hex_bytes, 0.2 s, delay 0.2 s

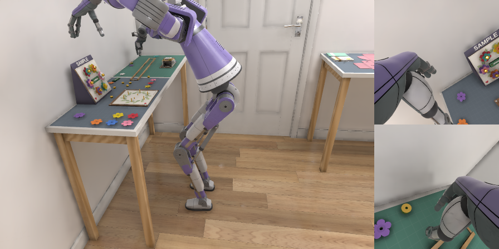R -404 470 2061, -9 99 -5, -44 0 90, 22, tips 15 21 124, 16 72 125, 6 44 74, -10 40 66. L -419 166 1132, 0 100 0, 98 0 -17, 96, tips 15 12 123, 21 -106 124, 4 -106 125, -13 -107 122. Base. Camera 1346, -2 48 88, 100 5 0

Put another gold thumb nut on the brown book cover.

87681490A7FE7F98B5C6B800800800800800800800800800800800800800800800800800800000800800800800800800800800800800800800800800800
